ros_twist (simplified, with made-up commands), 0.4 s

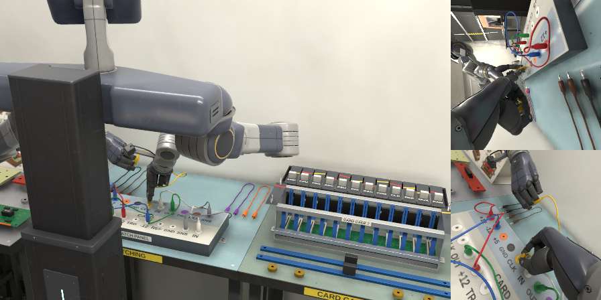R 353 72 74, -14 16 -98, 87 48 -5, 0, tips 14 37 124, 17 56 125, 6 45 63, -10 43 56, -22 42 51. L 472 181 99, 48 -62 -62, 79 62 0, 0, tips 18 -38 106, 19 -51 108, 6 -45 63, -10 -43 56, -22 -42 51. Base. Camera -829 -551 787, 88 28 -39, 31 -95 1

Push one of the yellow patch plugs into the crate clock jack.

right_twist: {linear: {x: 0.000, y: -0.001, z: -0.028}, angular: {x: 0.00, y: 0.00, z: 0.00}}
right_gripper: {position: 0.000}
right_thumb: {thumb_x: 0.002, thumb_y: 0.015, thumb_z: -0.012}
right_index: {index_x: 0.004, index_y: -0.010, index_z: -0.009}
right_middle: {middle_x: 0.000, middle_y: 0.000, middle_z: 0.000}
right_ring: {ring_x: 0.000, ring_y: 0.000, ring_z: 0.000}
right_little: {little_x: 0.000, little_y: 0.000, little_z: 0.000}
left_twist: {linear: {x: 0.000, y: 0.000, z: 0.000}, angular: {x: 0.00, y: 0.00, z: 0.00}}
left_gripper: {position: 0.000}
left_thumb: {thumb_x: 0.000, thumb_y: 0.000, thumb_z: 0.000}
left_index: {index_x: 0.000, index_y: 0.000, index_z: 0.000}
left_middle: {middle_x: 0.000, middle_y: 0.000, middle_z: 0.000}
left_ring: {ring_x: 0.000, ring_y: 0.000, ring_z: 0.000}
left_little: {little_x: 0.000, little_y: 0.000, little_z: 0.000}
cmd_vel: {linear: {x: 0.000, y: 0.000}, angular: {z: 0.000}}
